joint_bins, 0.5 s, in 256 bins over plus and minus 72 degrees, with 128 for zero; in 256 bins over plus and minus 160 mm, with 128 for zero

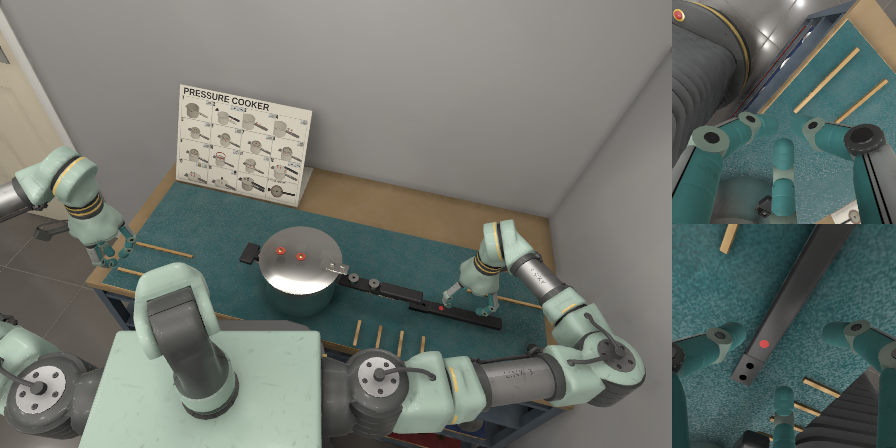R joints 85 89 -89 110 -124 103 4, 347 -510 106, 0 1 -100, -97 26 0, 68, tips 0 -42 146, 36 21 146, -36 21 146. L joints 98 62 -80 125 -122 127 74, 380 293 228, 0 0 -100, 57 82 0, 12, tips 0 15 146, 12 -7 147, -12 -7 147. Torso joints 303. Base. Camera -151 -113 976, 64 -8 -76, -3 -100 7

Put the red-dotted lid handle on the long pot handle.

125 127 127 127 129 123 130 122 128 128 128 128 128 128 128 128 128 128 128 128 128 128 128 128 22 128 128 128 128 128 128 128 128 128 128 128 128 128
